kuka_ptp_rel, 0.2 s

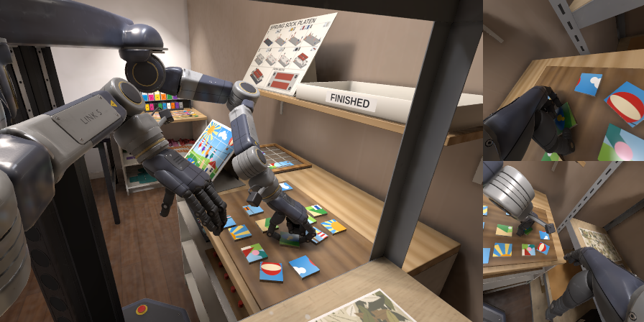R joints 32 77 -95 136 41 -103 98, 343 -81 174, 0 0 -100, 100 0 0, 96, tips 15 -12 123, 21 106 124, 4 106 125, -13 107 122, -28 104 102. L joints 30 72 -114 90 30 -61 90, 525 98 9, 0 0 -100, -100 -6 0, 29, tips 16 -17 107, 16 -77 108, 6 -44 73, -10 -41 65, -21 -39 59. Torso joints 623. Base. Camera 535 -444 458, -23 89 -39, 97 26 1

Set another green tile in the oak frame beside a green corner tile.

L: PTP_REL {A1 0.04, A2 0.34, A3 0.37, A4 0.23, A5 0.47, A6 -0.25, A7 -0.34}
L: GRIP(24.5)
L: SET_thumb({thumb_x -0.2, thumb_y -1.5, thumb_z -0.6})
L: SET_middle({middle_x 0.0, middle_y -0.1, middle_z -1.1})
L: SET_little({little_x 0.9, little_y -0.1, little_z -1.1})
